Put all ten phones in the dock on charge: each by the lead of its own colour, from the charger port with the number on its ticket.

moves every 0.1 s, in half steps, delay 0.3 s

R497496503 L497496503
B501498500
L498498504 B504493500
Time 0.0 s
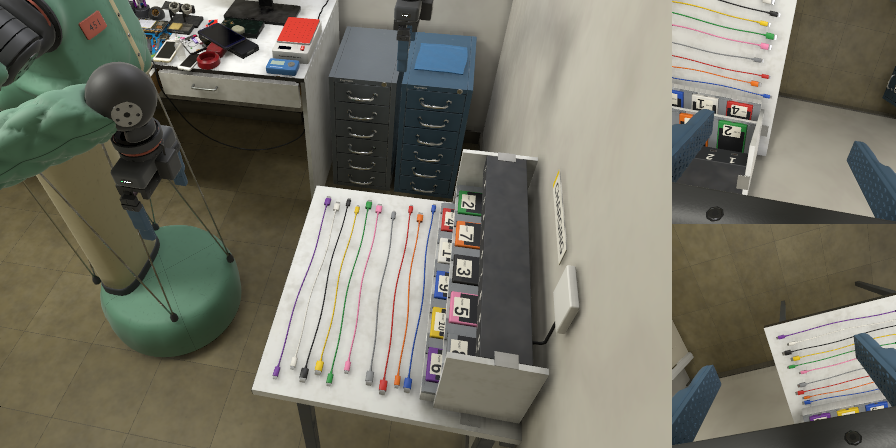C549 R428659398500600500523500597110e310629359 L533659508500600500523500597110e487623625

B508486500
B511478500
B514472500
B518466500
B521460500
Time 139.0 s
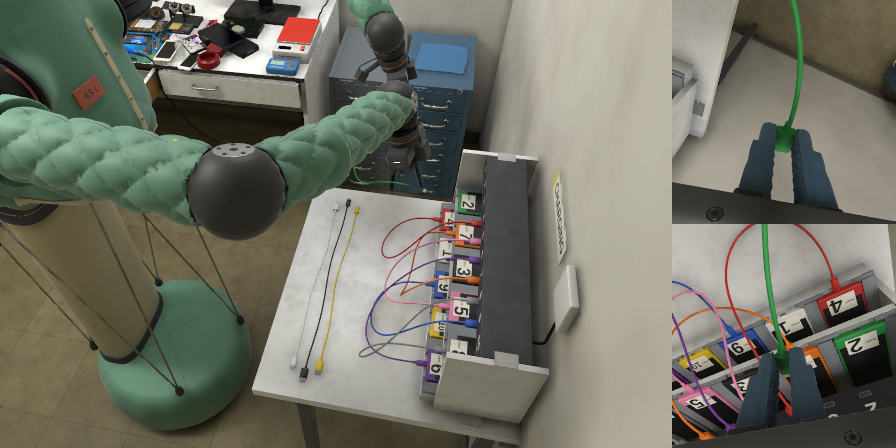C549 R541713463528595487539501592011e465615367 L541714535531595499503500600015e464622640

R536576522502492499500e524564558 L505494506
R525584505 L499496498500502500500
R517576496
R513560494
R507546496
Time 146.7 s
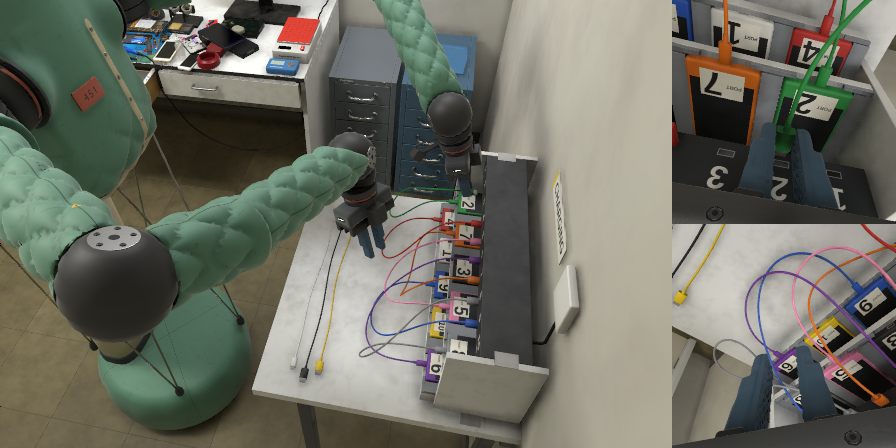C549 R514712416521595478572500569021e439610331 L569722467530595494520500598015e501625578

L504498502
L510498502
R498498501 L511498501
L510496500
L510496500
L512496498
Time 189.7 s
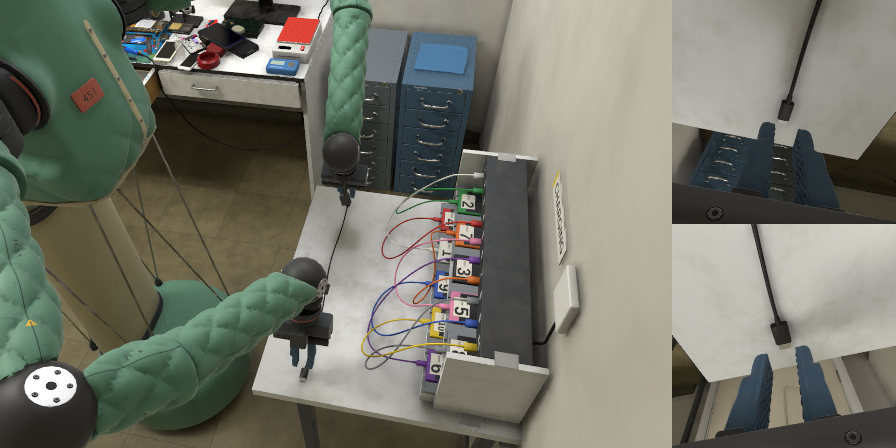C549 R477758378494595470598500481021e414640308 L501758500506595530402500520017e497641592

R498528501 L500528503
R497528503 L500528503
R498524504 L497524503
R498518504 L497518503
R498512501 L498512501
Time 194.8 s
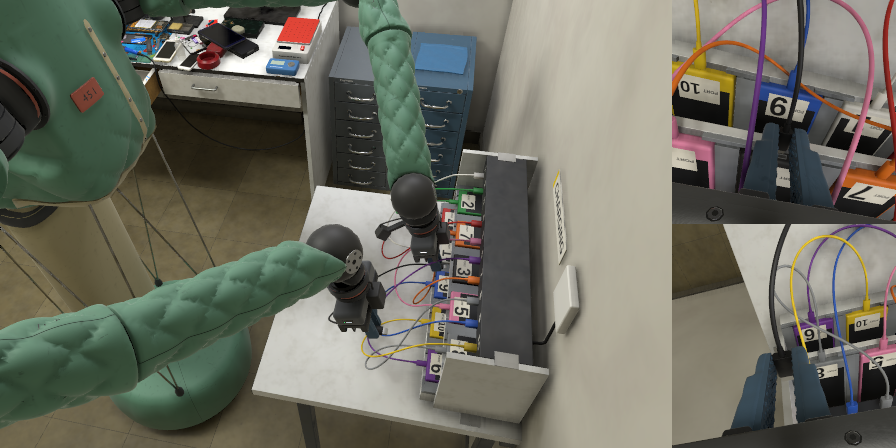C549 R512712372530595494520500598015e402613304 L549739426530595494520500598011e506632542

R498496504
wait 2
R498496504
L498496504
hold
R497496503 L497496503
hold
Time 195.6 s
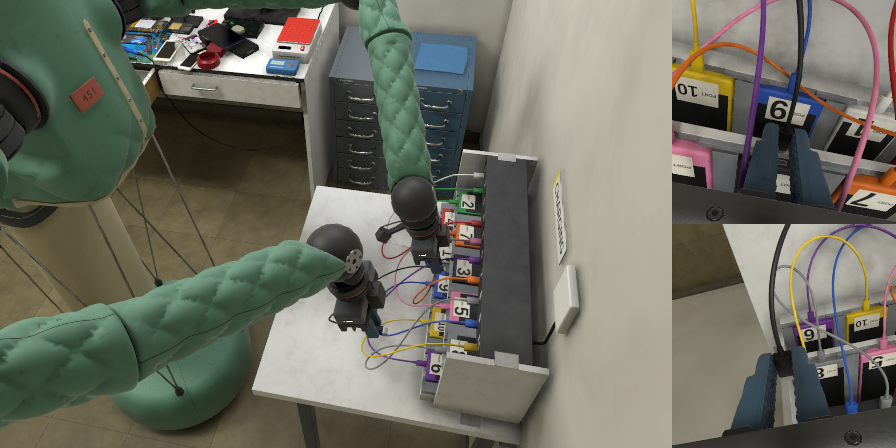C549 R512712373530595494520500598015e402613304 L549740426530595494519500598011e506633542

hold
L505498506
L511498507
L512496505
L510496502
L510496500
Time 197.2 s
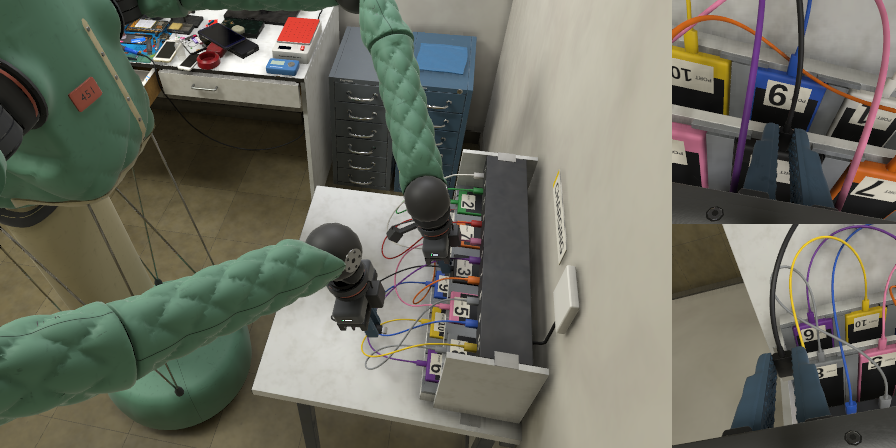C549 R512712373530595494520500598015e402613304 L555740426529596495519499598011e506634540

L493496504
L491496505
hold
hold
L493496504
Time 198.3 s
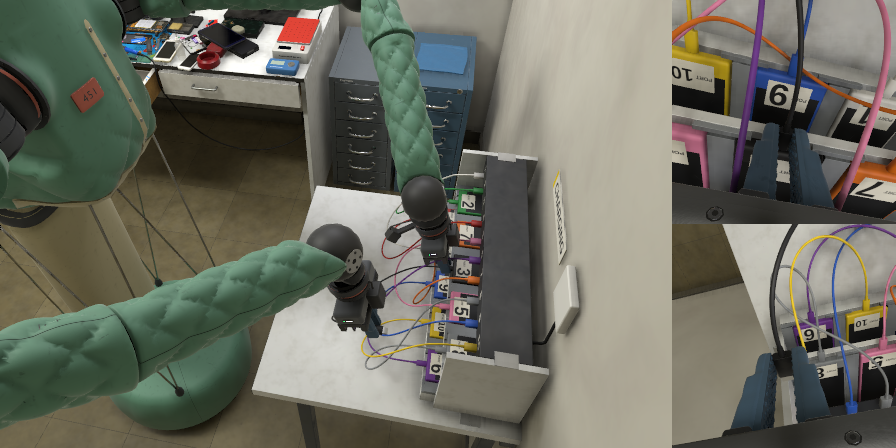C549 R512712373530595494520500598015e402612304 L554740426531595494520500598018e507634542

L490460503
L483438504e498470501
R498496507 L474422509
R504494520 L464410517
R512496539 L461408528
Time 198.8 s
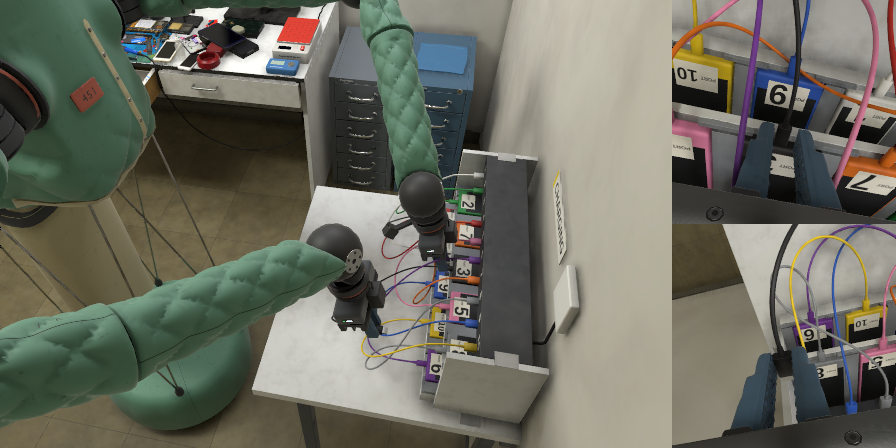C549 R512712373530595494520500598015e402613304 L553736427530595494520500598018e506631543

R523496559 L464424553500494500500
R532498573e577498545 L473448580498486501500
R536496584e583496553 L481472599498482501500
R540494592e585498559 L487488610500480500500
R539496595e586504563 L487498612501480502500
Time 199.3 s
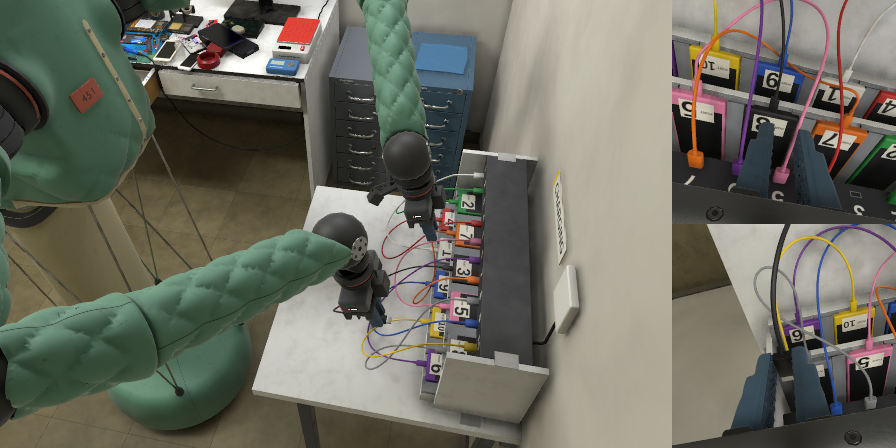C549 R516712382530595494520500598015e412612310 L543714435531595495517500599018e504615558

R537496591e582506564 L489498608501480502500
R537496591e582510567 L489496608500480500500
R538494593e581510573 L488496611500480500500
R539494595e578510575 L487498612500478500500
R538496593e575510581 L487500612501478502500
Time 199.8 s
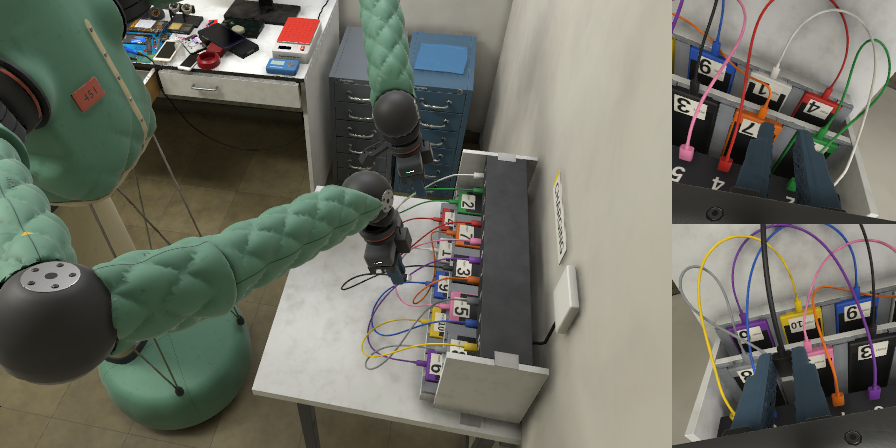C549 R527712405530595494520500598015e432610325 L541712463531595500499500600018e499612581

R539496595 L488496611501480502500e468504571
R541496593 L489496608500480500500
R540494592 L489496608502480499500
R537496589 L487498604502480499500
R540496589 L488496598500480500500e460512564
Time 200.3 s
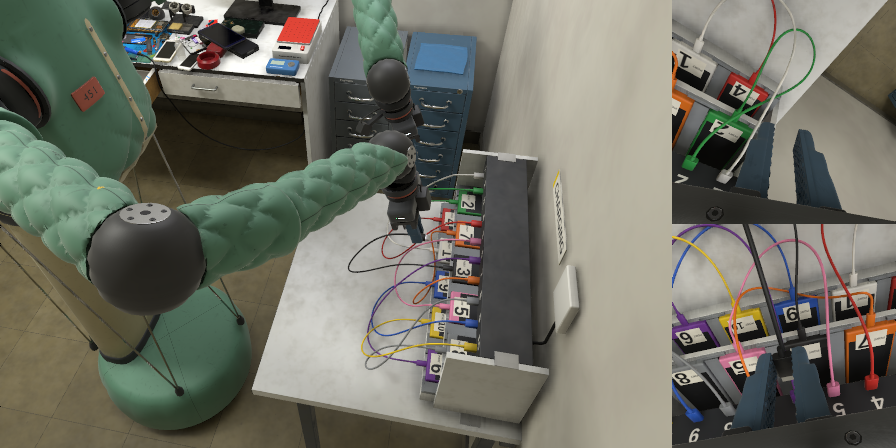C549 R538711427530595494520500598015e447610340 L539712490530595505482500598018e491612601

R542502585 L489498590501482502500e464506553
R553514567 L490498573501486502500
R564528549 L492496553502490499500
R562538521 L495496528502494499500
R552538501
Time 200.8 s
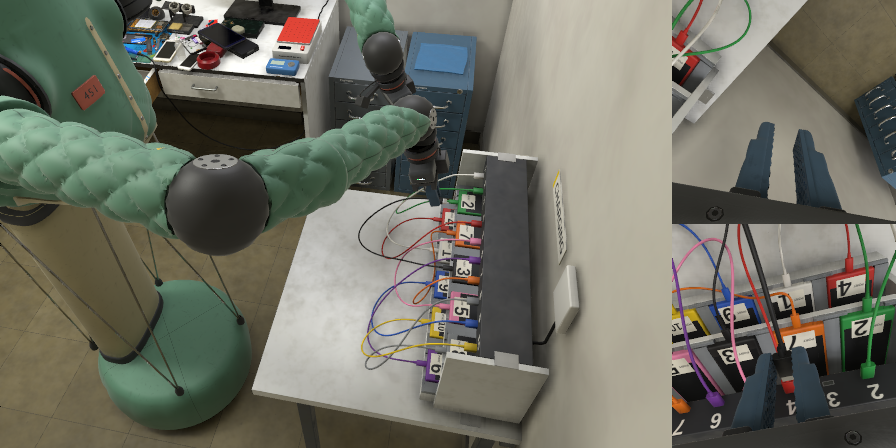C549 R549711452530595494520500598015e461612360 L537712517529595510464501593018e479613622

R541532490
R528520490
R513508494
hold
hold
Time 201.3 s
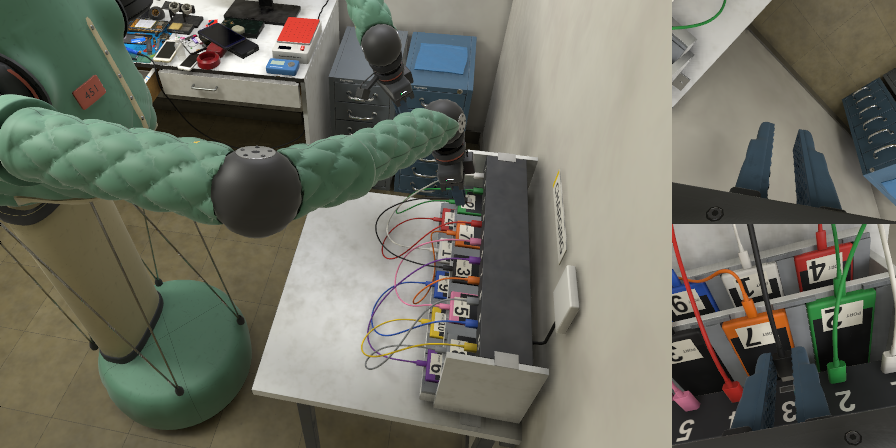C549 R565721458530595494520500598015e468622373 L536712525528595512460500592018e475614627

hold
hold
R497498497
R496498495
R496498493 L498496494
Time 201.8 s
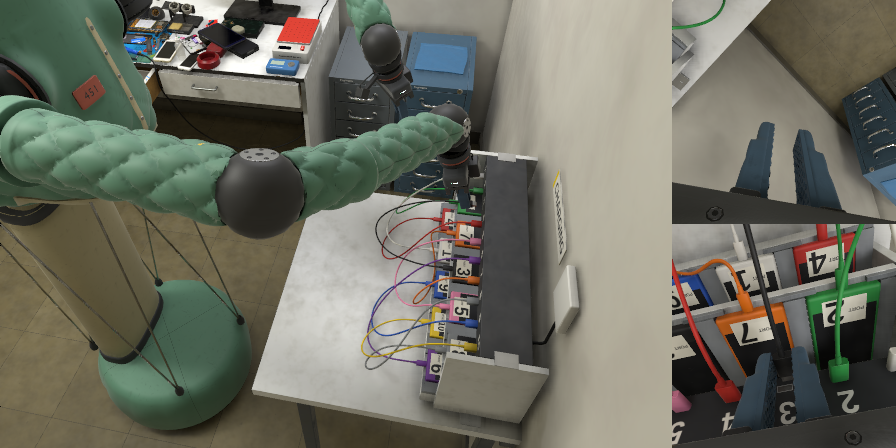C549 R567722457530595494520500598015e469623374 L536712525528595512460500592018e474614628

R496498493 L496496493
hold
hold
hold
R503494495
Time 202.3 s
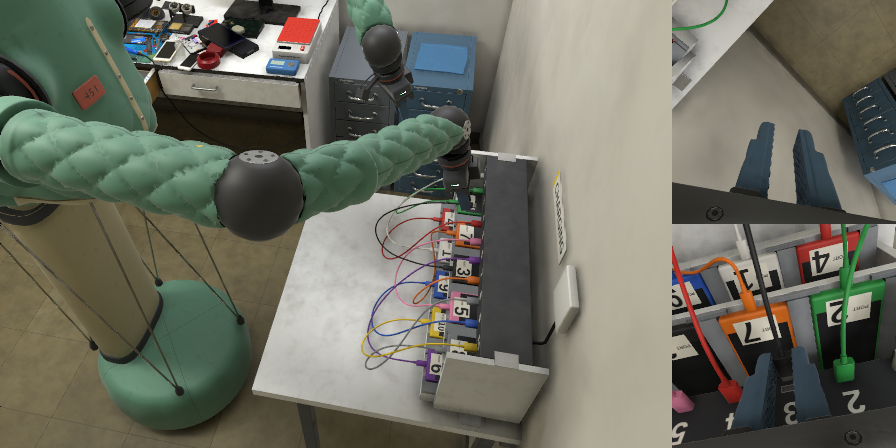C549 R567723456530595494520500598015e468624373 L536712524528595512460500592018e475614627

R508494491
R509494492
R509496495
R510496497
R512496495
R515494496
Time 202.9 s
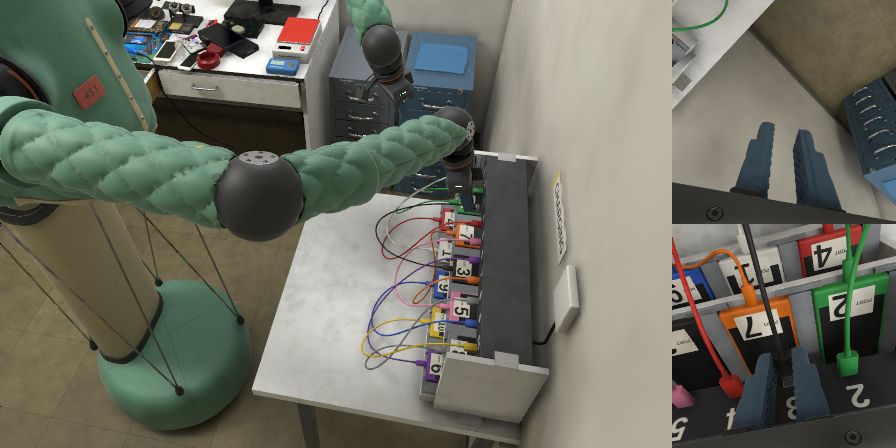C549 R569722455530595494520500598015e469624373 L536712524528595512460500592018e475614627

R518496493e512516527
R519496495
R518496493
hold
hold
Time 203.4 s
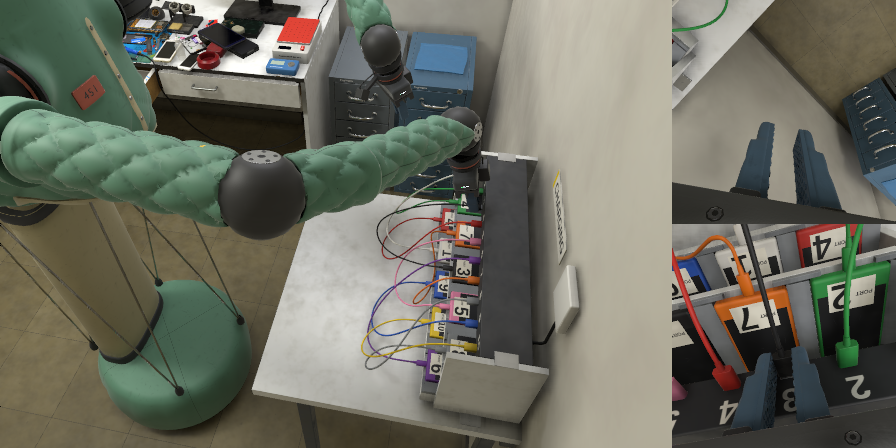C549 R572723455529596494520500598015e469625375 L536712524529595512460500592018e475614627

R509496495
R502496496
R497496497
R496496498
R494496499
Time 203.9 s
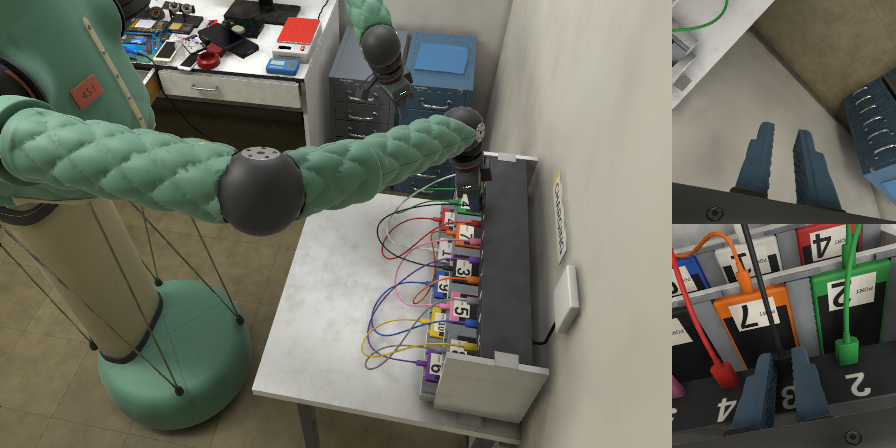C549 R572723455528596494520500598015e470625376 L536712524528595512460500592018e475614626

hold
hold
hold
R496494498500500500510
R496494498500500500507
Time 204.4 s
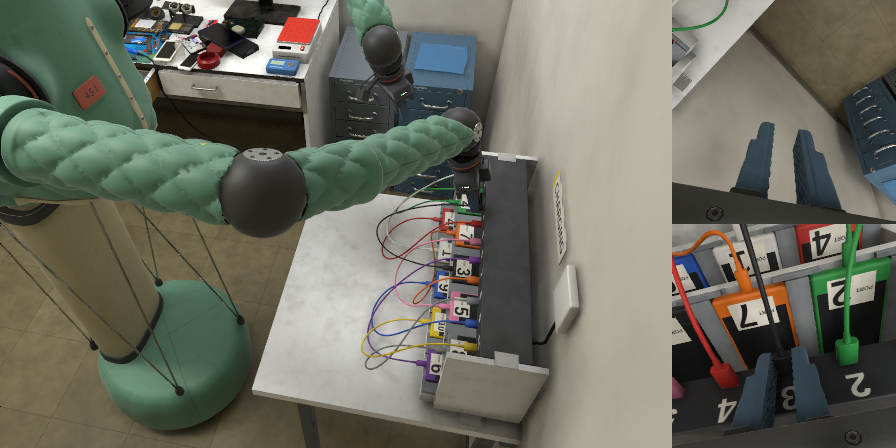C549 R572723455530595494520500598015e469624375 L536712524528595512460500592018e475614627

hold
hold
R496494498
R493480498
R490462500 L499498496500502500540
R477448504 L497496481500506500540
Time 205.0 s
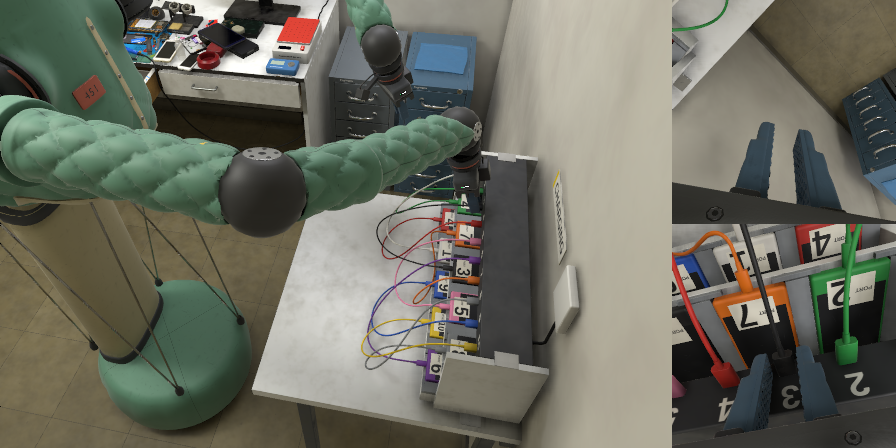C549 R572722455530595494520500598022e469624375 L536712524529595512460500592018e475614627

R458444506 L495494463500510500540
R432458502 L494494440500516500530
R412476495500500500538 L496494426500520500500e542496441
R412490469 L494494411500526500500e546494433
R422492440 L494492401500530500500e548496426
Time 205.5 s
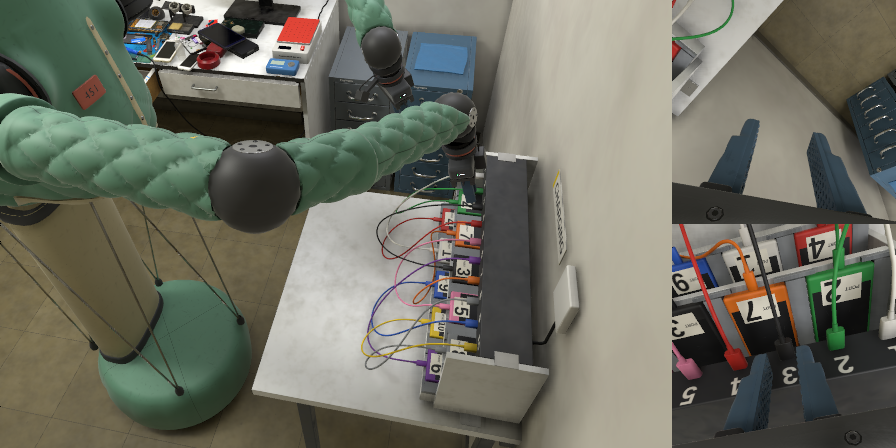C549 R566712456531595494520500598022e466616369 L536712519529595511465500594060e478614622

R434496420 L494494396500530500500e549500421
R444496414e459498432 L494494399500530500500e544500422
R449498410e455500431 L495494397500530500500
R448498413e454504432 L494492401500530500500
R447498408e449502433 L493494407499528498500
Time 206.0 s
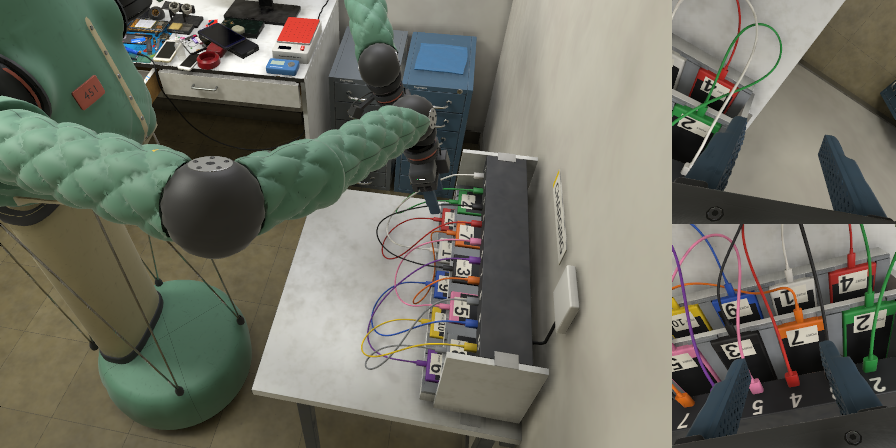C549 R547710446531595494520500598060e457611355 L535711497530595504486500599060e487611608

R449496410 L495494419499524498500
R447496408 L495494431500520500500
R448496413 L495494447500516500500
R452498417 L494496471
R460498429 L496498493
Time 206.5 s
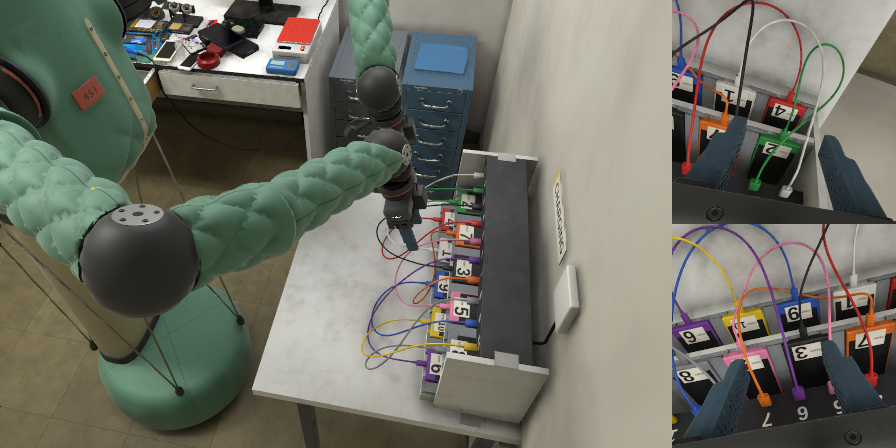C549 R532710420531595494520500598060e438609331 L534710470531595496514500599060e496610587

R466498443e462506467
R473498458
R485498479
R495498494
hold
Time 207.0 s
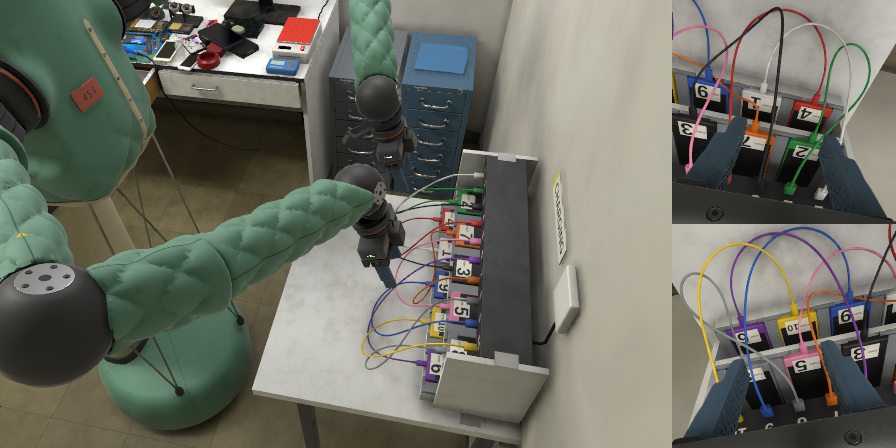C549 R522710401531595494520500598060e425609319 L533710464530595494519500598060e497610584

hold
hold
hold
R498494504 L497496505
R498494507 L496496508
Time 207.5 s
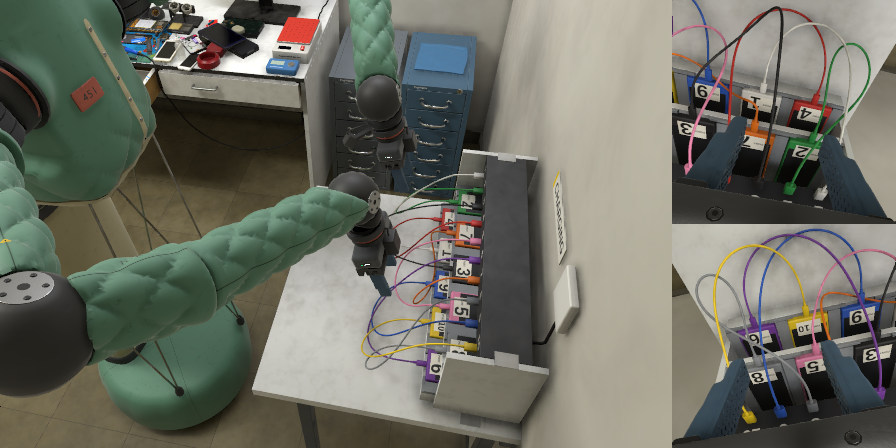C549 R520710398530595494520500598060e422609317 L533710465530595494519500598060e498611584

hold
hold
hold
hold
R497496503
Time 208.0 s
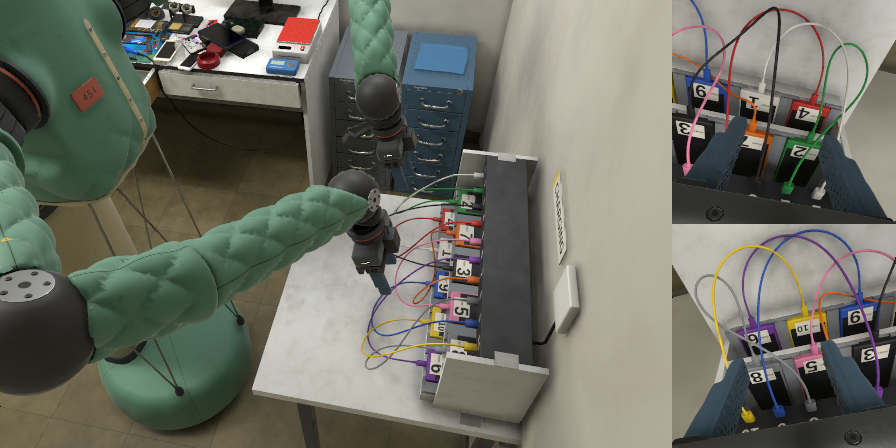C549 R520710399530595494520500598060e422609317 L533710465530595494519500598060e497610585

hold
hold
hold
hold
hold
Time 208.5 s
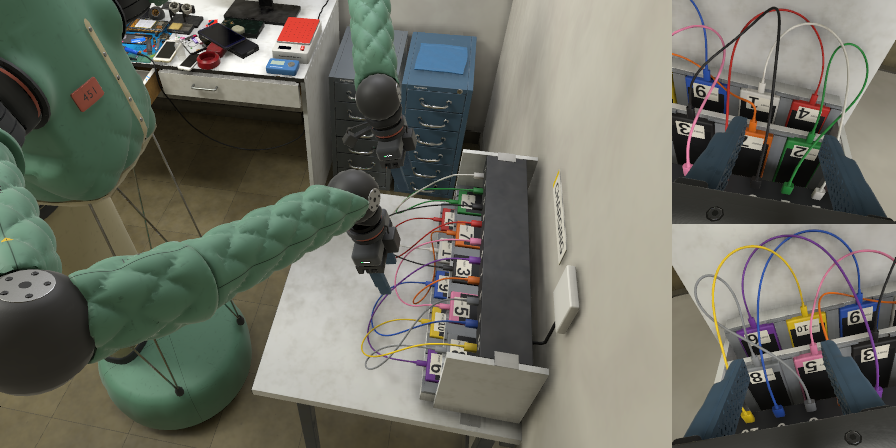C549 R520710399530595494520500598060e422609317 L533710465530595494519500598060e497610585

hold
hold
hold
hold
hold
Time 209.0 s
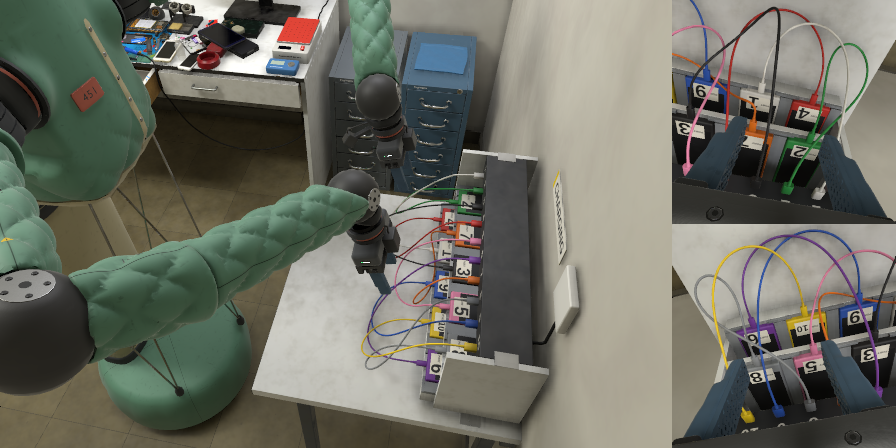C549 R520709399530595494520500598060e422609317 L533710465530595494519500598060e497610585

done
